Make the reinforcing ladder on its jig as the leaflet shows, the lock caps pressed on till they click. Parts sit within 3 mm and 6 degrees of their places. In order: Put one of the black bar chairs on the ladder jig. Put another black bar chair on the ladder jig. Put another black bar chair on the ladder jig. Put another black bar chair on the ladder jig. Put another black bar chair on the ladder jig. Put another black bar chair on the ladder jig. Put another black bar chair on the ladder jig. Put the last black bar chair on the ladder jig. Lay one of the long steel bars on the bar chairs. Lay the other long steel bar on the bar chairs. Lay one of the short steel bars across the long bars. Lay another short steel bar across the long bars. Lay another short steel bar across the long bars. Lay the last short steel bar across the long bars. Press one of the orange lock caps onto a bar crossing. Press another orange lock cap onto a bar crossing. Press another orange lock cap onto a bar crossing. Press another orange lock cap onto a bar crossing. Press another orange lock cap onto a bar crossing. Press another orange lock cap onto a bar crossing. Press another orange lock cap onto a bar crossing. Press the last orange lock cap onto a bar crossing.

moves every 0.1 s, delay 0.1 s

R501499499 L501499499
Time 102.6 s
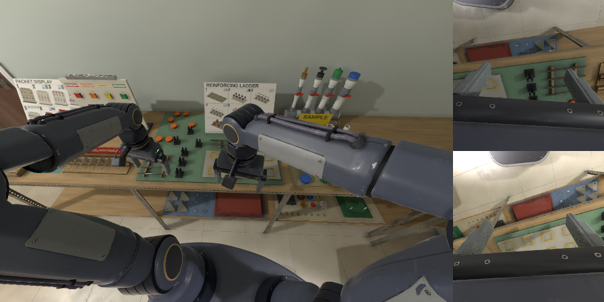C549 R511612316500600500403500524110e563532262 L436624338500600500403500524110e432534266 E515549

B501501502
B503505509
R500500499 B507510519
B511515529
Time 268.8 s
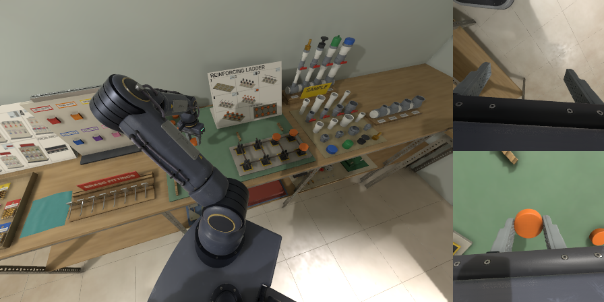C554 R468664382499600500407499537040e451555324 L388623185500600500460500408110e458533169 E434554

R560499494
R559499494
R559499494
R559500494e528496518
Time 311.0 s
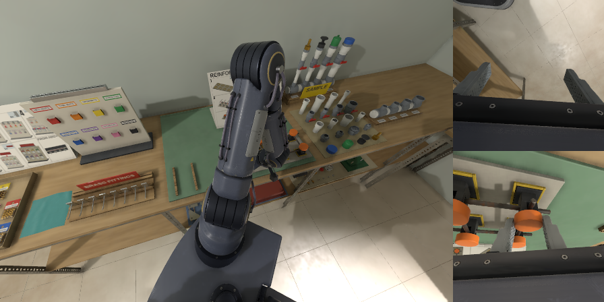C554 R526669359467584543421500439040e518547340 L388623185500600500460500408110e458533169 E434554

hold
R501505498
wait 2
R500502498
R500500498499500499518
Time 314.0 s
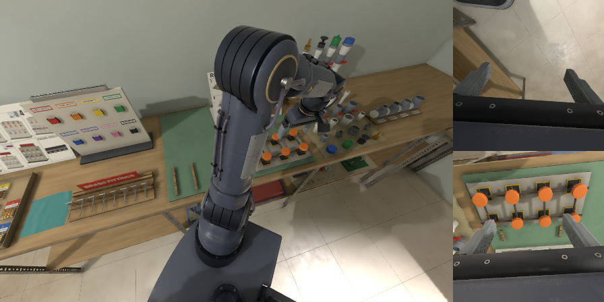C554 R565623362496599513405500470100e512531310 L388622185500600500460500408110e458533169 E434554

hold
hold
hold
hold
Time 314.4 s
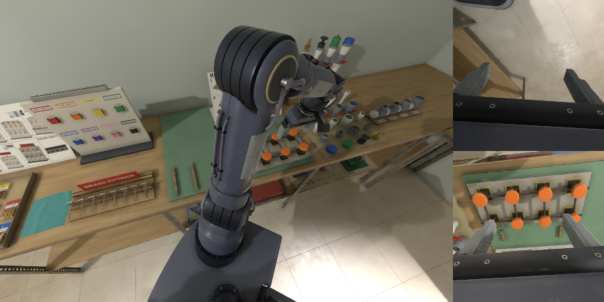C554 R565623362496599513405500470100e512531310 L388622185500600500460500408110e458533169 E434554

hold
hold
hold
hold
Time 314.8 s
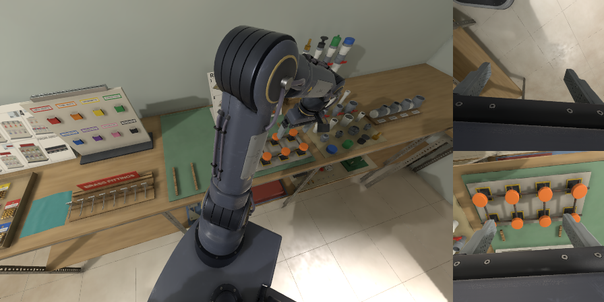C554 R565623362496599513405500470100e512531310 L388622185500600500460500408110e458533169 E434554

done
